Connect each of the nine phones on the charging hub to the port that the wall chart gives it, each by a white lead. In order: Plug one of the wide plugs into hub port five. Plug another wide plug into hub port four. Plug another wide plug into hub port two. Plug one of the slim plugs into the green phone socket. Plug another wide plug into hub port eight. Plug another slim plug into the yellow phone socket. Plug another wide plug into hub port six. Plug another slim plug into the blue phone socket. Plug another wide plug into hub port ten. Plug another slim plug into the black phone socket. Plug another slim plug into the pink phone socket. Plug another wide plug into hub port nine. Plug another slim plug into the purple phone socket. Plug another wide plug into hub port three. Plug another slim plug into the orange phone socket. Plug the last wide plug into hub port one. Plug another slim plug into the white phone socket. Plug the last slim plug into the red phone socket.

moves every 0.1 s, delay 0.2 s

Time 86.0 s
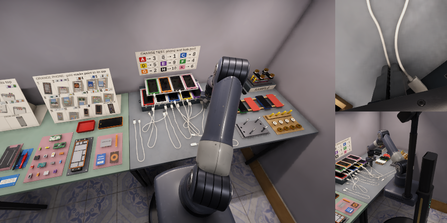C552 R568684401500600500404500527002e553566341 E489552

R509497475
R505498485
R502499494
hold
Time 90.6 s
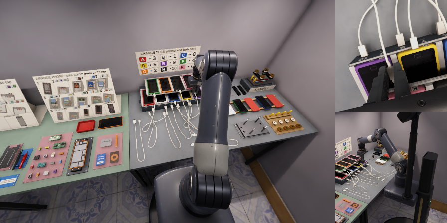C552 R544658414500600500402500480011e539560339 E489552

hold
R500499499
R501499501
R503499504
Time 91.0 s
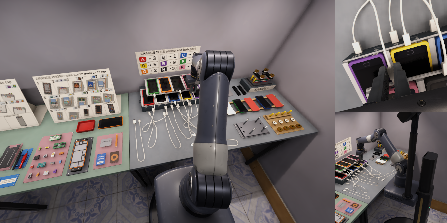C552 R543658415500600500402500480011e538560340 E489552

R503499505
R501499505
R500499505
R499499506
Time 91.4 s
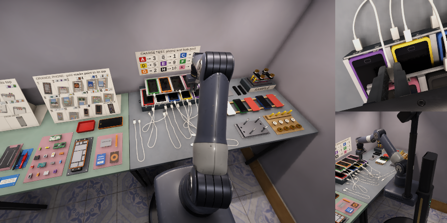C552 R543657418500600500402500480011e539562341 E489552

R498499508
R498500509
R498500509
hold
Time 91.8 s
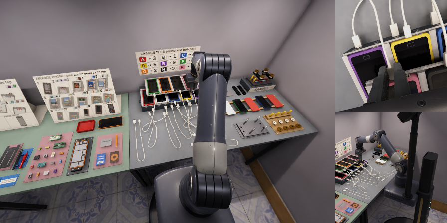C552 R543657420500600499402500480011e538564343 E489552

hold
R500500502
R500500499
R500500498
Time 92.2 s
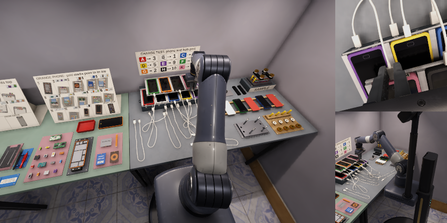C552 R543657420500600499402500480011e538564343 E489552

hold
hold
R500499498500500500512
hold
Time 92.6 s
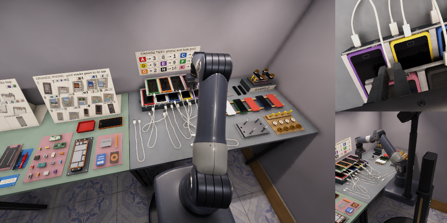C552 R543657419500600500402500480011e538563342 E489552

hold
hold
R500494498
R500485497
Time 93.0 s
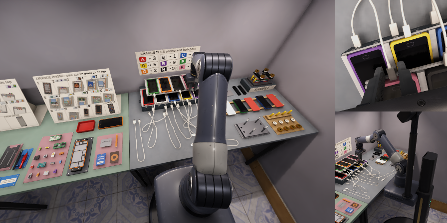C552 R543657419500600500402500480023e538563342 E489552

R500481491500499500500
R500486483500498500500
R500494472500492500500
R499499460500483500500
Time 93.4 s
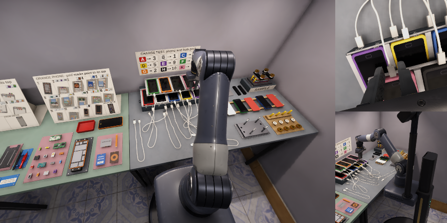C552 R543652417500600500402500479023e538560340 E489552

R498503453500477500500
R498508450500474500500
R499512450499473500500
R499514450499472500500
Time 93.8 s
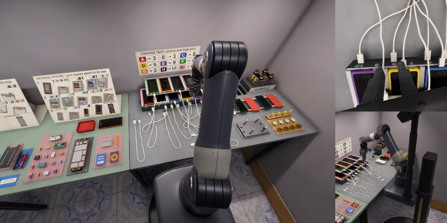C552 R542652399500600501412500453023e538548329 E489552

R498514449500472501500
R498514450500473501500
R498514451500473500500
R498514451499473500500
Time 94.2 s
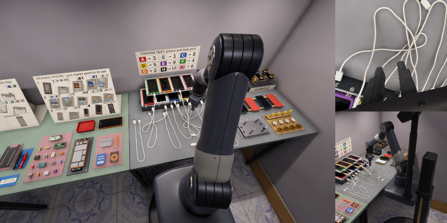C552 R541660375500600501443500418023e537539317 E489552

R499514450499473500500
R499514450500473500500
R498514451500473500500
R498514451500473500500
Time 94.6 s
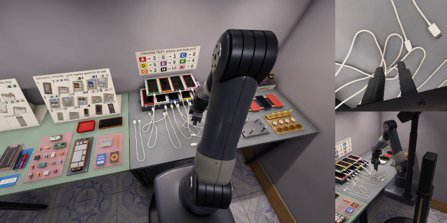C552 R541665355500600500476500403023e537535311 E489552

R498513455500478500500
R499510464500487500500
R500507475499494500500
R500503489
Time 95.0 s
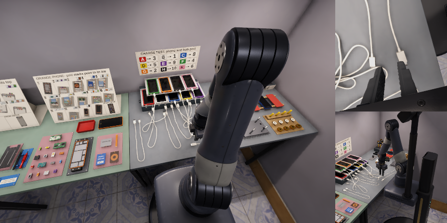C552 R540671336500600501511501401023e537533307 E489552

hold
R500500500
hold
R502508501
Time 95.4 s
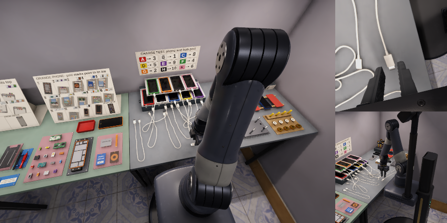C552 R540673331500600500515500401023e538533306 E489552

R506524503500499500500
R507529504
R504521502
R501511500
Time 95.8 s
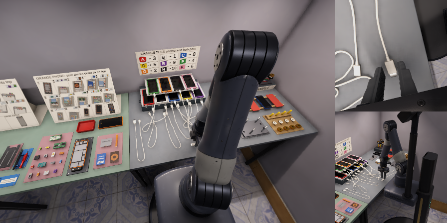C552 R542680332500600499516499401023e539537313 E489552

hold
hold
hold
hold
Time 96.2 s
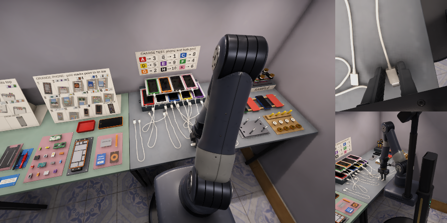C552 R542684332500600500516500401023e541541320 E489552

R500500500500500500477
hold
hold
hold
R500497499
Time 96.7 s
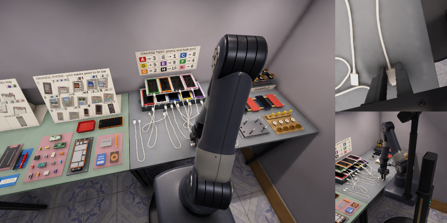C552 R542684332500600500516500401015e541541320 E489552

R500492499
R505485506500501500500
R512479517500503500500
R518477527500510500500
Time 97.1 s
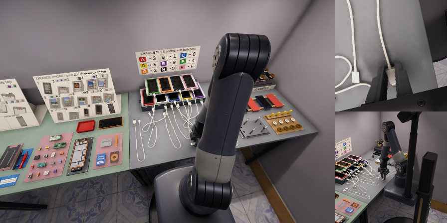C552 R542681332500600500515500401015e540540318 E489552

R521479533500521500500
R523483536500528500500
R524487538500530500500
R525491539500530500500
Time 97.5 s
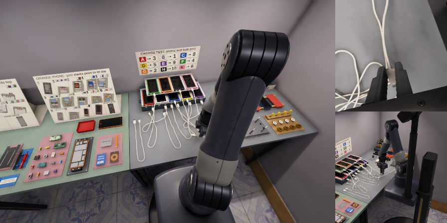C552 R550672345500600500492500400015e543536311 E489552

R526494540500530499500
R525497539500530499500
R523498540500530499500
R518499543501531500500
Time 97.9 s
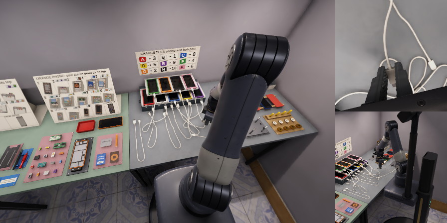C552 R562668365500600499444499417015e549541318 E489552

R509501545501531500500
R496503544500530499500
R484505541500529499500
R476506538501526500500
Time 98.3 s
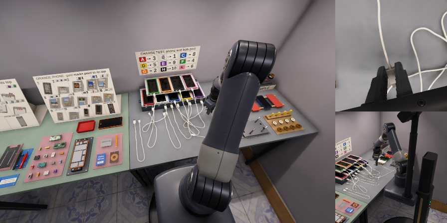C552 R566669384500600499413500451015e550549328 E489552

R475507534501519500500
R478507526500511500500
R484507517
R489510508
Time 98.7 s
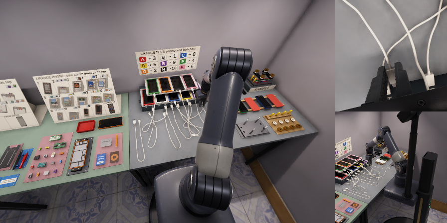C552 R556672399500600499402500479015e545557337 E489552

R492514502
R494513500501500500500
R497506499
hold
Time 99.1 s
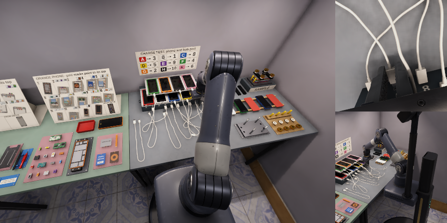C552 R552677401500600499402500480015e544560339 E489552

hold
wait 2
R501499501
R502499504
R501499505
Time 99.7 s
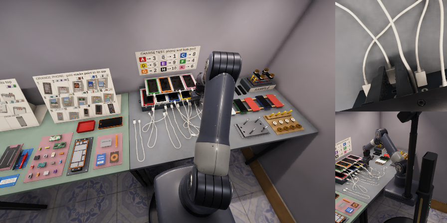C552 R552678402500600500402500480015e544561340 E489552

R500499505
R499500506
R498499508
R498500509
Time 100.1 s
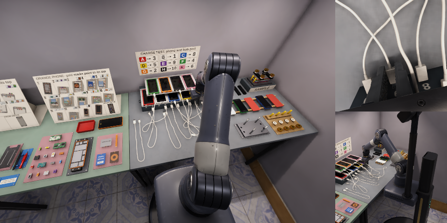C552 R552678404500600500402500480015e544562341 E489552

R498500510
R498500509
hold
hold
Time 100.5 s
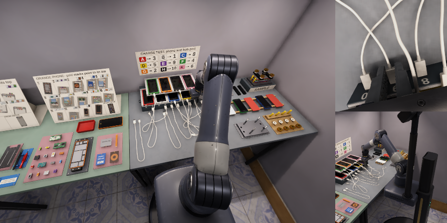C552 R551678406500600498402500480015e543564343 E489552

R500500501
R500500497
hold
hold
R500499497499500500510
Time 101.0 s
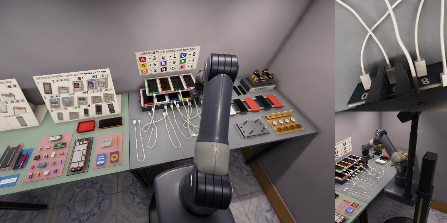C552 R551678406500600500402500480015e543564342 E489552

R500499497499500500508
hold
hold
R500497499
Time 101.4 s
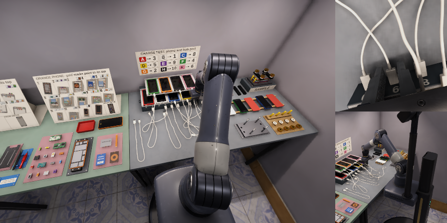C552 R551678405500600500402500480023e543563342 E489552

R500484499
R500469499
R500459499501498500500
R500458498500495500500
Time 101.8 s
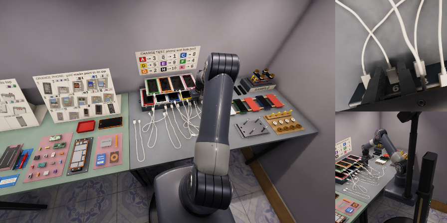C552 R551675405500600499402500480023e543562341 E489552

R500466494500492501500
R499477489500488501500
R497490481500486500500
R495501473500484500500
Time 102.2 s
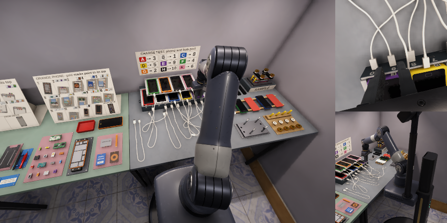C552 R551659404500600500404500473023e542553334 E489552

R493509462500480500500
R492513453500475500500
R491514450500473500500
R491514450500473500500
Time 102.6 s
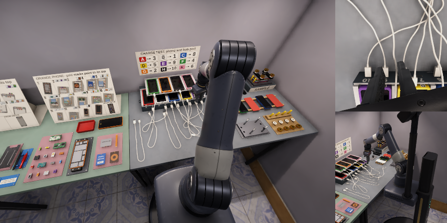C552 R549658393500600500414500449023e541546326 E489552

R491515449500472500500
R491515449499472500500
R491515450499473500500
R492514452500474500500
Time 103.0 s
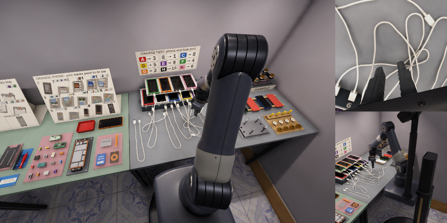C552 R545666368500600500447500415023e539539316 E489552

R493512458500481500500
R494510468500490500500
R497506482
R500501495499499500500
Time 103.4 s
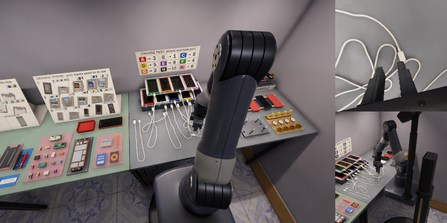C552 R542671351500600500475501403023e538536313 E489552

R500500499
R500500500
hold
hold
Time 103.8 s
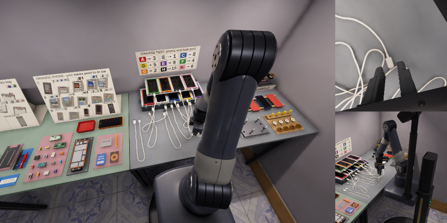C552 R541673346500600500479500402023e538536313 E489552

R501500500
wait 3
R515504498500500501495
R529509496500499501500
R527517496
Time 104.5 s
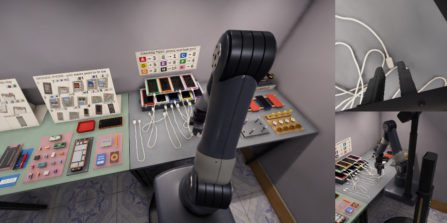C552 R542673346500600500479500402023e540537313 E489552

R518523498
R509521499
R502513499
R494506501
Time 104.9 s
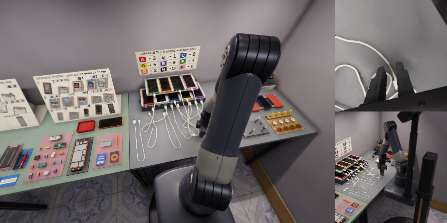C552 R552681345499600499480499402018e547542320 E489552

R487502502
R484500503
R484499503
R485500503
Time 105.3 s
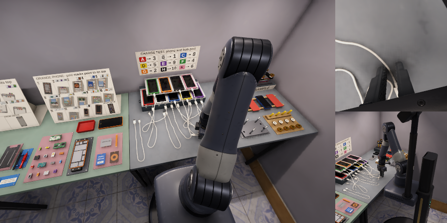C552 R549684346500600500480499402018e544544323 E489552

R486500503
R492500501
R497501500
hold
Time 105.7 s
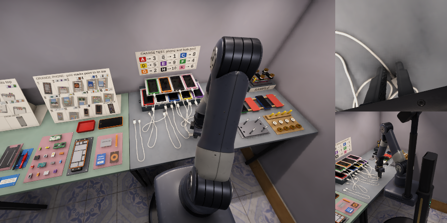C552 R543684347500600499480499402018e540544323 E489552

hold
R494500501
R488500502
R491500502
